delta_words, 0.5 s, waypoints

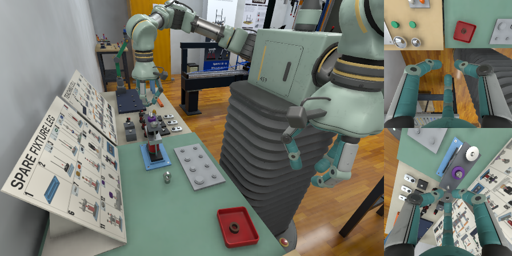R -156 277 653, 0 100 0, -92 0 -40, 18, tips 0 -18 146, 14 8 146, -15 8 145. L 217 214 236, 0 100 0, -79 0 61, 29, tips 0 23 146, 20 -11 146, -20 -11 146. Base. Camera 505, 2 51 86, 100 -4 0

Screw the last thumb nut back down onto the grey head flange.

R left 2 down 11 close 15t500511495i490490494m508493495 L right 0 close 1t500499500i500500500m500500500 B500500500
